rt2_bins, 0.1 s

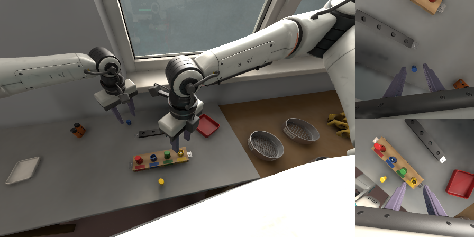R 340 -98 113, 0 -1 -100, 52 -86 1, 50. L 548 89 91, 14 8 -99, -49 87 0, 50. Base. Camera 144 -23 493, 62 -19 -76, -30 -95 0

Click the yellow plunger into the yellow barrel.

0 117 141 128 128 128 128 155 135 131 121 129 126 116 156 128 128 128
